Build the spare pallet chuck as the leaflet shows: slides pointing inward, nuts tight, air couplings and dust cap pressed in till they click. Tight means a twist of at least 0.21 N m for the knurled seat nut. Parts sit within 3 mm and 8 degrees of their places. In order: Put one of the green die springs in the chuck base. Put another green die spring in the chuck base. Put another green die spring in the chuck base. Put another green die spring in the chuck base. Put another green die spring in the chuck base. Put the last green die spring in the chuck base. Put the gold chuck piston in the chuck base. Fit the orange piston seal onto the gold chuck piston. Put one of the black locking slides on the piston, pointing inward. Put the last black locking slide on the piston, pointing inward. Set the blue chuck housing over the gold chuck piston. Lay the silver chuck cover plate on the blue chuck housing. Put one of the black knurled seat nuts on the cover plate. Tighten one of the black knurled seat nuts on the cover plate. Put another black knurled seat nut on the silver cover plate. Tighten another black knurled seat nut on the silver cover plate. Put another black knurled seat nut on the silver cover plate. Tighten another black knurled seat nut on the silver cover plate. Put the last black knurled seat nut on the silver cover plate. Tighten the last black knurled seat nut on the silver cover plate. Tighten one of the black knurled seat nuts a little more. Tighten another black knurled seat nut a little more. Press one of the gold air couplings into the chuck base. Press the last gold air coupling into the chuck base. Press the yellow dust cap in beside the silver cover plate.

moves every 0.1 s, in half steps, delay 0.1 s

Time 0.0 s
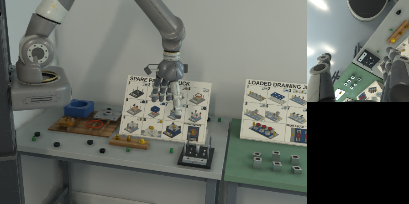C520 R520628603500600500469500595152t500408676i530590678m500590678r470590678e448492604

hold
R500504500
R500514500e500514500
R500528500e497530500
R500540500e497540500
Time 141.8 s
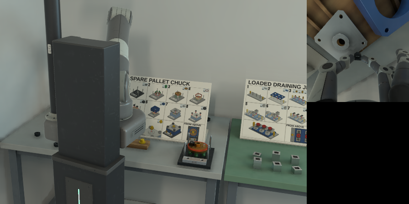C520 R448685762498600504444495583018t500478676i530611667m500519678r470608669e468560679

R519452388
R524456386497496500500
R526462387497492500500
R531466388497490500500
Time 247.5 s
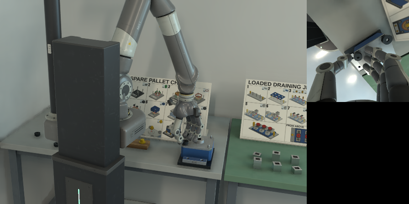C520 R541679639503600502568496573034t500471676i530527678m500528679r470528678e495522625

R501500499501386501500
R504500499500388500500
R504500502500388500500
R503500503500388500500
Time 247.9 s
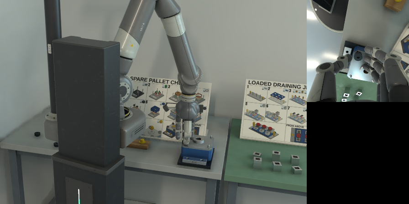C520 R541679639500600503488497599034t500471676i530527678m500528679r470527678e500522619

R503500500500388500500e513504485
R501500501500386500500
R501502504500386500500
R501504501500390500500
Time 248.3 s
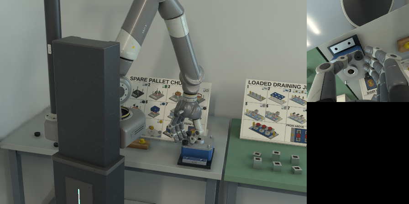C520 R542679639497600502416497555034t500471676i530527678m500528679r470527678e503522615

R500510503500402500500
R500512503500420500500
R501508501500454500500
R500504500
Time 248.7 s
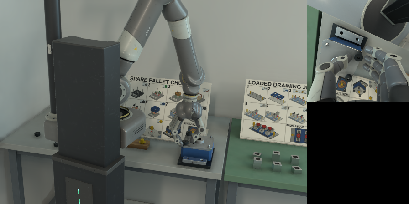C520 R542681640497600499401497483034t500471676i530527678m500528679r470527678e508524612

hold
Rt500499500
Rt500505500i500496500m500495500r500496500
R500500500500504500500i500495500m500494499
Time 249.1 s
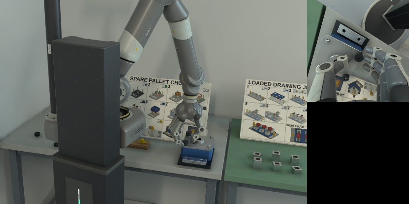C520 R542681640497600499403497477034t500471676i530527678m500528679r470527678e508524612

R500500500499506501500t500505500i500495500m500494499r500495500
R500500500500506500500t500506500i500495500m500499499r500495500
R500500500500512500500i500495500r500495500
R501500499500540500500t500501500i500499500m500498500r500501500
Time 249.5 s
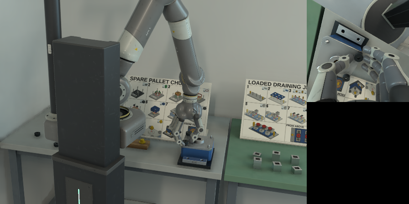C520 R542681640497600499402497482026t500476676i530522678m500525678r470522678e508524612

R500500497500568500500t500504498i500499499m500495499r500500499
R497500497500592500500t500507497i500498499m500493499r500499499
R497500497500606500500t500509496m500493498r500496498
R499500499500612500500t500509496i500497499r500496499
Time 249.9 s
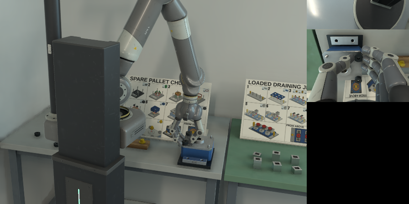C520 R542681640497600501408497538022t500478675i530519677m500524678r470521677e507524614

R497500497500614500500t500510496i500497499m500493498
R496500498500614500500t500511496i500497499m500492498r500497500
R494498500500612500500
R496498501500612500500t500512496i500497499m500490497r500497499
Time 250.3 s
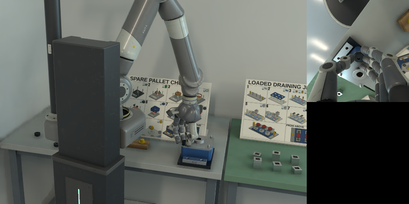C520 R542681639499600503469497595021t500479675i530516676m500524678r470517676e504523618

R494500503500614500500
R494500503500614500500
R496498504500612500500r500499500
R495498507500612500500t500512496i500499500m500489497e471504540
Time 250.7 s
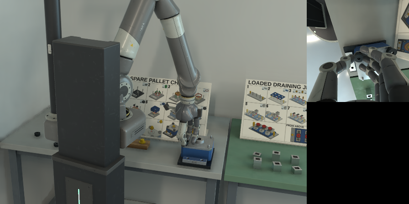C520 R541681639502600503553497585021t500480675i530514676m500524678r470515675e499523623

R497500508500612500500e468506545
R498500507500612500500i500499500r500499500e470508544
R498498507500614500500
R501498507499614499500t500511496
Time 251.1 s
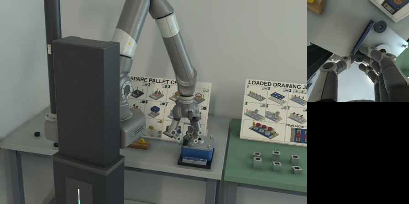C520 R540681639503600501599497515021t500481675i530513676m500524679r470514676e493524632

R502500509499612499500t500510496r500501500
R504500507500612500500t500509497i500501501m500489497r500501501
R505498506500614500500t500508497r500502501
R505498506500612500500t500507498i500502501m500490497
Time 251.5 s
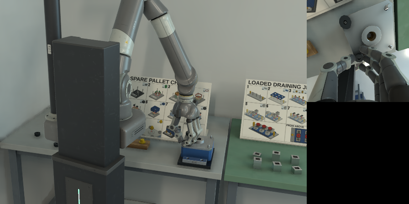C520 R540681640502600498575497434021t500480675i530513676m500525679r470514676e487528643

R504500504500612500500
R506500503500614500500t500506498m500491497r500501500
R506498503499614499500t500505498i500502500r500502500
R506500500499612499500t500504498m500492497
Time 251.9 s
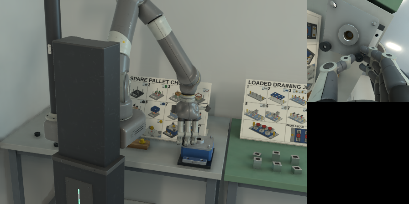C520 R541681640500600497509497400021t500480675i530515677m500525679r470515676e481535656

R504500499500612500500m500491497
R503498497500612500500t500505498m500490497
R503500497500612500500t500508497i500498500m500489497r500498500
R501500499500614500500t500511496i500497499m500488496r500497499
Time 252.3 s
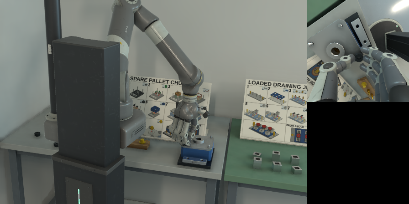C520 R542681640497600498423496437022t500480675i530516677m500525679r470517676e475546668

R500498497500612500500
R500498497500598500500i500498499m500487496
R499500499500580500500i500499500r500499500
R499498499500546500500t500509497m500488497
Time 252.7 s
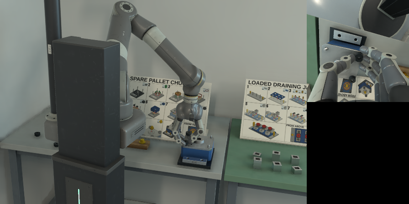C520 R542681640497600500401497511021t500480675i530514676m500525679r470514676e471558678

R497498500500514500500r500500501
Rt500508498i500501501m500489497
Rt500507498m500490497r500501501
Rt500505498m500493498r500501500
Rt500502499i500500499m500498499
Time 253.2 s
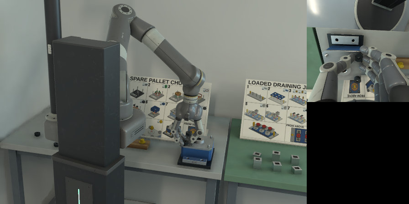C520 R542681640497600501403497524022t500479676i530514677m500524679r470515676e470561680

Rt500499500i500500499m500501500
Rt500498500i500502500m500502500r500502500
R500500500t500497500i500504500m500504500r500503500
Rt500496499i500505500m500505500r500505500
Rt500492500i500510501r500509501
Ri500509501m500500499r500509501
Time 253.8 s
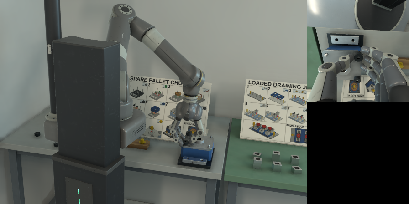C520 R542681640497600501403497523030t500476676i530518676m500529679r470519676e470561680

Rt500496500i500508501r500507501
Ri500504501r500504501
R500498500i500503501
R500486500
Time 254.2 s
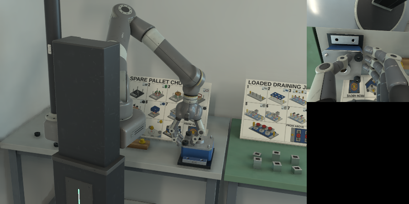C520 R542681640497600501403497523034t500471676i530526677m500528678r470527678e470561680

R499474501500498500500
R487468509500484500500
R474466519501466499500
R455472533503442500500
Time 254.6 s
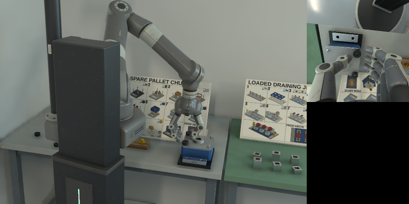C520 R540675641497600501401497515034t500471676i530527678m500528678r470527678e466557678

R440480544503422500500
R434490549503412500500e436442442
R430496548503412500500e445444437
R428500546504412499500e451450434
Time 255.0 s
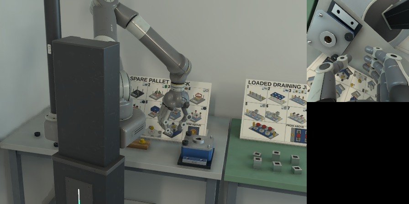C520 R527672651497600501410498457034t500471676i530527678m500528678r470527678e453545667

R426504546504410499500e459456434
R426506546503410497500e470460438
R424508542501412499500
R423508540503412500500
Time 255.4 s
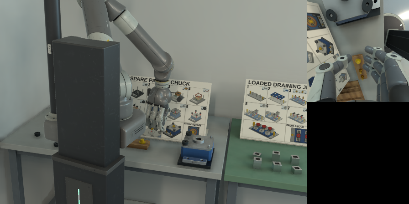C520 R513672660498600502451500413034t500471676i530527678m500528678r470527678e443536653

R420508540504412499500
R419508536504412499500
R421510532503412500500
R419510527503412500500
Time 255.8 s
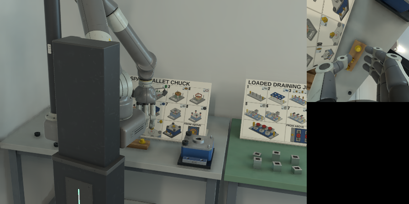C520 R493675670498600502525502403034t500471676i530527678m500528678r470527678e440529641

R417508524504412499500
R414508519504412499500
R414510513501412499500
R413512509501412499500
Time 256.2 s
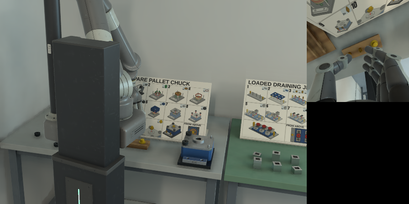C520 R475677675498600502581503441034t500471676i530527678m500528678r470527678e440525634

R411512503503412500500
R410512496503412500500
R408512494503412497500
R407514493503412497500
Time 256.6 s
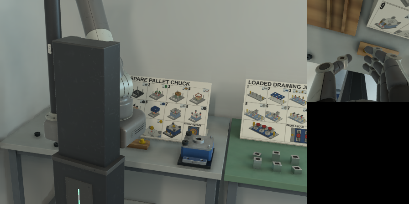C520 R455680675499600502600501506034t500471676i530527678m500528678r470527678e439524630

R407514490501412499500
R407514484501412499500
R405516481501412499500
R402518478501412499500
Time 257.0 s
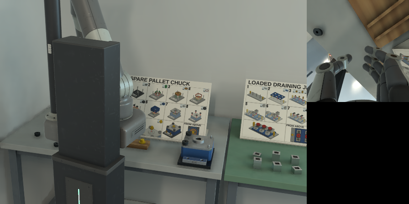C520 R434683673499600503573498568034t500471676i530528678m500528678r470527678e435525628

R401520477501412499500
R399524473501412499500e460518498
R401526469501414499500e456522499
R411526470500424500500e460522501
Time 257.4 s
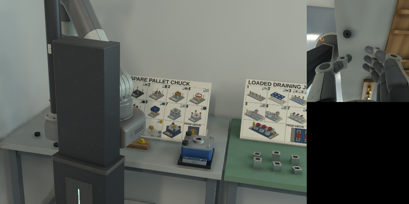C520 R415687669500600504522496597034t500471676i530528678m500528678r470527678e427528628

R425524477500438500500e467522503
R448518482500456500500e478516506
R469510490500474500500e488510505
R486504497500490500500
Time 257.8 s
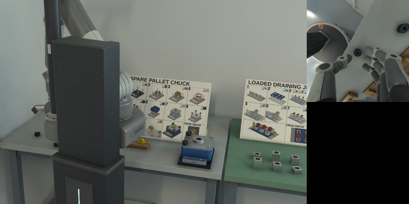C520 R397693663499600504471496596034t500471676i530528678m500528678r470527678e419533628

hold
hold
hold
hold
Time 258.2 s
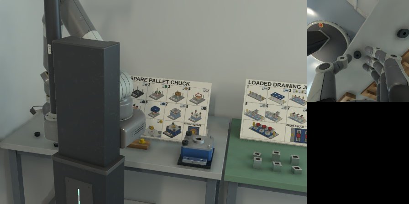C520 R396693663499600504469496595034t500471676i530528678m500528678r470527678e418533628

R504514502500498503500t500498500i500502500m500501500r500503500
R507526502
R506530503r500502500
R501526501
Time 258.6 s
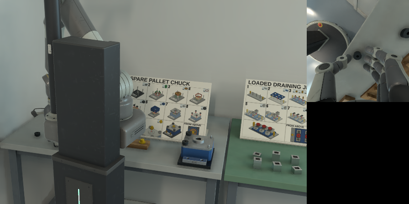C520 R397697664498600503468496595036t500469676i530529678m500529678r470529678e418535631

R501516499
R500504500
hold
Rt500498501
Rt500502501i500496500m500496500r500496500
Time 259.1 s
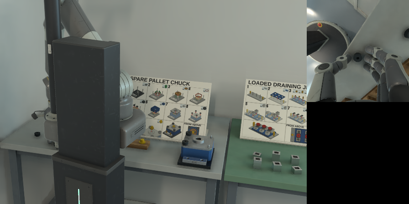C520 R397699663498600503468497595036t500470675i530529678m500529678r470529678e416537634

Rt500509501i500490500m500495500r500495500
Rt500504500i500495500m500495500r500495500
Rt500505500i500495500m500495500r500495500
Rt500505500i500497500m500495500r500495500
Rm500495500r500495500
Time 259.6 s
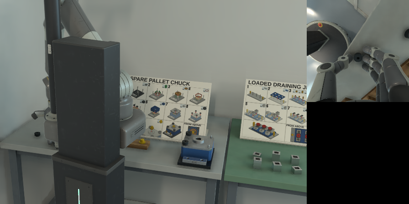C520 R397699663498600503468497595028t500473676i530523678m500524678r470524678e416537634

Rt500501500i500500499m500499500r500500499
Rt500503499i500500499m500498499r500500499
R500504503t500504498i500499499m500497498r500500499
R500492503i500499500m500497499r500499500
R504480504t500505499i500498500
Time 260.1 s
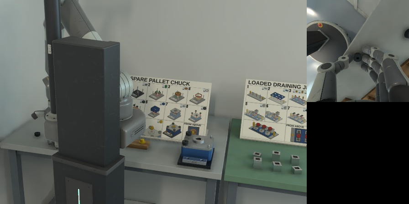C520 R397699663498600503468497595025t500474676i530521677m500523678r470521677e416537634

R520468507501496501500t500504499
R542464510500492500500t500502499m500496499
R574468522500486500500t500501500i500501501
R598474527500480500500
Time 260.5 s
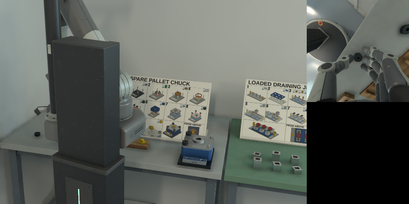C520 R402693665498600503466496594024t500476675i530519677m500524679r470520677e422532632

R610476529499478499500i500500501
R612476528499478499500t500503499i500499500r500499500
R611478526499478499500t500504499i500498499m500495499
R614478524499476499500
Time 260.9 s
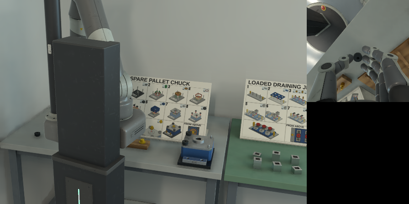C520 R425688671497600503451496587025t500475676i530520678m500523678r470520677e441526636

R612478519499476499500t500504499e568484497
R611480515501476499500
R609480509501474499500
R612480504499472499500
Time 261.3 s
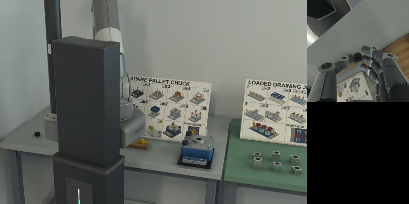C520 R449683675497600502436496576024t500476676i530518677m500523679r470519677e458522636

R613480500499470499500
R614482494500470497500
R614482485500468497500
R616484473500468497500
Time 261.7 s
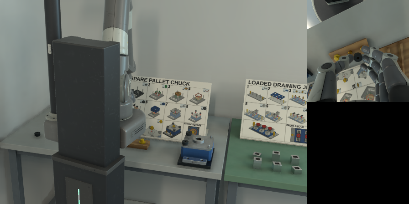C520 R474679674496600502420496560024t500476676i530518677m500523679r470519677e472520631

R618484466500468497500
R615484460499466499500
R614484456499466499500
R613486451499468499500
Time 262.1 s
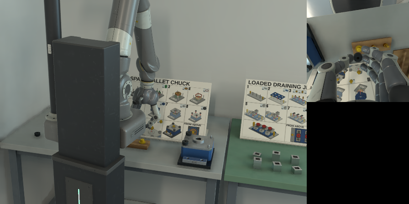C520 R496675668496600501409496541024t500476676i530518677m500523679r470519677e482519624

R611486450499468499500
R611488447500468497500
R611490447500468497500e534506490
R613494446499466499500e541510498
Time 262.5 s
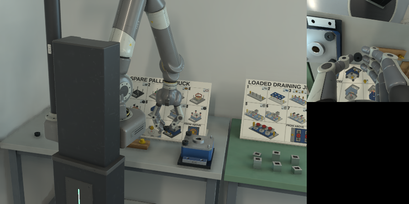C520 R524672655496600501401496514024t500476676i530518677m500523679r470519677e490519618

R600500452499470499500
R575504464499478499500
R551504475499486499500
R541504479499488499500
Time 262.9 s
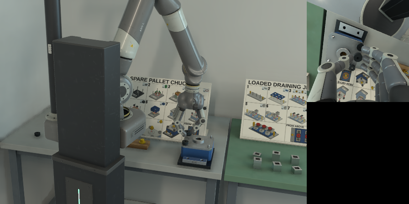C520 R545672644496600500400496492024t500476676i530518677m500523679r470519677e499521617

R543506479499488499500t500503499e530510489
R545506478499488499500e538510473
R545510478500488500500m500494498e547514463
R546514477501486499500e550516457
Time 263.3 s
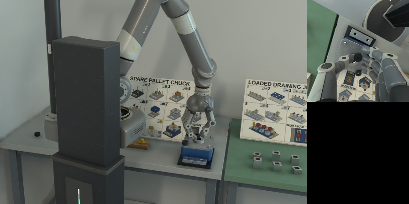C520 R554673639496600499402496483024t500476676i530518677m500523679r470519677e506523614

R545516475501486499500e550518457
R536512480501490499500e538518465
R526510487500494500500e528514474
R513506494e515508487
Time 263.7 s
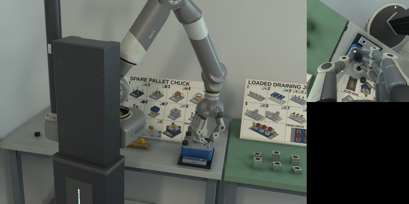C520 R564676634496600499404496473024t500476676i530518677m500523679r470519677e516527605

Rt500501500i500501501m500495499
hold
hold
R501506501498500504500
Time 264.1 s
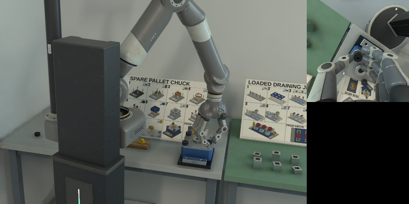C520 R565677633496600499404496472024t500475676i530519678m500523679r470519677e518528603

R501512504498498507500
R501516504497498506500e524516497
R500516503499506501500e520514490
R500510500500534500500e515508481
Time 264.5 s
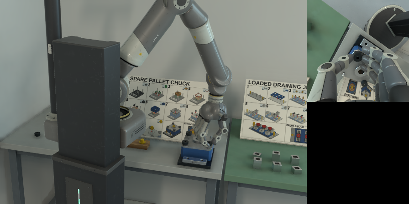C520 R565679634493600497404492471024t500475676i530519678m500522679r470519677e522530603

R500502497500566500500e505502485
R500500497500592500500t500503499
R500500503501608499500
R500500503500612500500t500504499i500499499
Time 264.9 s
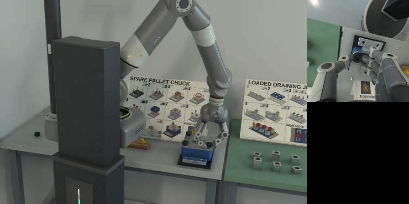C520 R565680633492600501402492516023t500475676i530519678m500521679r470519677e523531601

R499500499500612500500r500499500
R497500497500612500500t500505499i500498499m500496498
R496500498500614500500
R496500498500614500500
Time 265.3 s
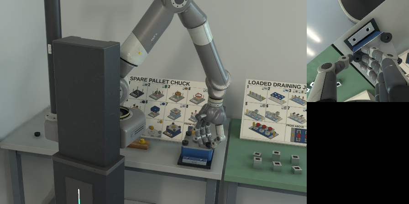C520 R566680634495600506439492579023t500475676i530518677m500522679r470519677e519529605

R496500498500612500500
R496500501500610500500
R496500501500608500500
R496500501500608500500
